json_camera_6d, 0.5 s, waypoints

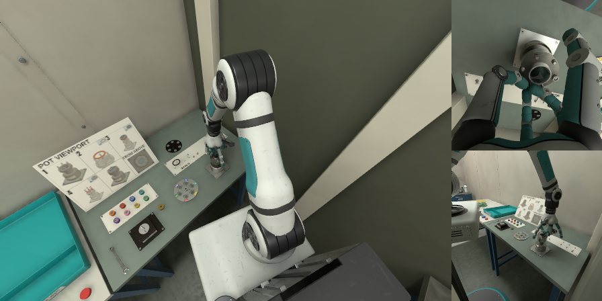R -56 4 947, 0 59 80, -99 9 -7, 5, tips 0 -10 132, 90 -29 145, 7 9 133, -6 9 133, -90 -29 145. Camera 885, 0 -60 -80
{"arm": {"position": [-0.056, 0.004, 0.947], "rotation": [0.113, 0.799, -0.591, -0.994, 0.091, -0.067], "gripper": 0.005, "thumb": [0.000, -0.010, 0.132], "index": [0.090, -0.029, 0.145], "middle": [0.007, 0.009, 0.133], "ring": [-0.006, 0.009, 0.133], "little": [-0.090, -0.029, 0.145]}}

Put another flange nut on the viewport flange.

{"arm": {"position": [-0.056, 0.008, 0.951], "rotation": [-0.155, 0.794, -0.588, -0.988, -0.123, 0.095], "gripper": 0.000, "thumb": [0.000, -0.001, 0.125], "index": [0.089, -0.029, 0.146], "middle": [-0.001, 0.003, 0.126], "ring": [0.001, 0.002, 0.126], "little": [-0.089, -0.028, 0.145]}}
